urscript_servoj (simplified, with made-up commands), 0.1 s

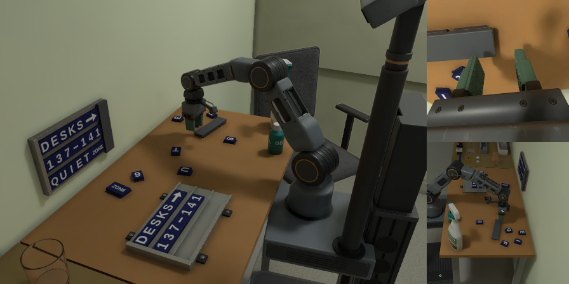R joints 25 32 80 0 67 -12, 532 -223 56, 1 1 -100, 24 97 1, 47. Torso joints 467. Base. Camera 111 970 690, 24 -84 -49, -96 -27 0
servoj([0.4434, 0.5607, 1.4027, 0.0087, 1.1762, -0.2077])
rq_move(128)
set_torso([0.467])
set_base([0.000, 0.000, 0.0000])

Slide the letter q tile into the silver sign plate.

servoj([0.5155, 0.7214, 1.1426, 0.0010, 1.2729, -0.4862])
set_base([0.000, 0.000, 0.0005])
